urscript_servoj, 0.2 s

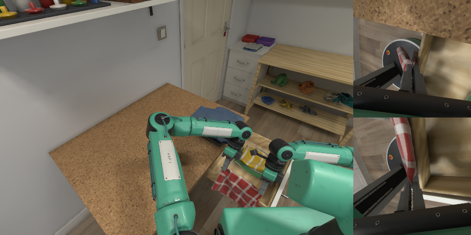R joints 74 43 -79 131 103 -84 38, 336 -90 805, -37 25 -89, 67 -60 -45, 4. L joints 99 15 -107 100 114 -95 130, 457 44 804, -34 30 -89, 67 -58 -46, 3. Torso joints 471. Base. Camera -14 247 1555, 75 3 -66, 0 -100 -4
servoj([1.2864, 0.7451, -1.3820, 2.2826, 1.8036, -1.4610, 0.6564]) # right
rq_move(245) # right
servoj([1.7354, 0.2568, -1.8676, 1.7368, 1.9908, -1.6591, 2.2684]) # left
rq_move(248) # left
set_torso([0.471])
set_base([0.000, 0.000, 0.0000])

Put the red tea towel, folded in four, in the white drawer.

servoj([1.2635, 0.7880, -1.3851, 2.2366, 1.8007, -1.4716, 0.5658]) # right
rq_move(242) # right
servoj([1.7087, 0.2038, -1.8744, 1.6419, 1.9747, -1.6706, 2.2296]) # left
rq_move(245) # left
set_base([0.000, 0.000, -0.0005])
